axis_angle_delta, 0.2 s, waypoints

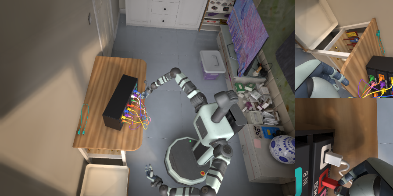R 467 -553 50, 96 23 -18, -14 -15 -98, 0, tips 12 38 103, 13 52 106, 6 38 53, -8 36 47. L 555 136 188, -1 -98 18, -50 16 85, 15, tips 12 -20 105, 13 -59 106, 6 -37 62, -8 -34 55. Base. Camera 733 476 1658, -18 -52 -83, -97 25 5

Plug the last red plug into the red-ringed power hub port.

right position: 1.3 -0.2 0.6; rotation: -0.43 -0.90 -0.04 1.8; thumb: 0.3 1.0 -0.4; index: 0.3 -1.7 -0.6; middle: 0.0 0.0 0.0; ring: 0.0 0.0 0.0
left position: 0.1 -0.1 -0.1; rotation: -0.11 0.99 -0.01 0.1; gripper: 1.5; thumb: 0.0 0.0 0.0; middle: 0.0 0.0 0.1; ring: 0.0 0.0 0.0
base: 0.0 0.0 0.0
